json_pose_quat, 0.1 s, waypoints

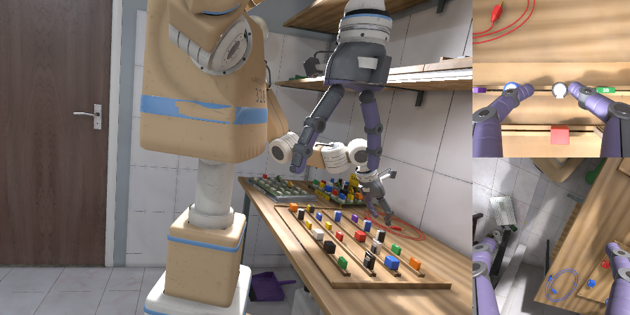R 241 -343 1139, 0 0 -100, 77 64 0, 126, tips 0 -74 146, 0 74 147. L 506 194 893, 48 18 -86, 35 -94 -1, 40, tips 0 29 146, 0 -28 146. Base. Camera 158 -745 1204, -14 97 -19, 98 16 11
{"right": {"position": [0.241, -0.343, 1.139], "rotation": [0.002, 0.422, 0.907, 0.001], "gripper": 0.126, "thumb": [0.000, -0.074, 0.146], "index": [0.000, 0.074, 0.147]}, "left": {"position": [0.506, 0.194, 0.893], "rotation": [0.049, -0.949, -0.168, -0.261], "gripper": 0.040, "thumb": [0.000, 0.029, 0.146], "index": [0.000, -0.028, 0.146]}, "base": [0.000, 0.000, 0.000]}

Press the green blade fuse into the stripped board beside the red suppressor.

{"left": {"position": [0.527, 0.130, 0.889], "rotation": [0.051, -0.947, -0.182, -0.262]}}
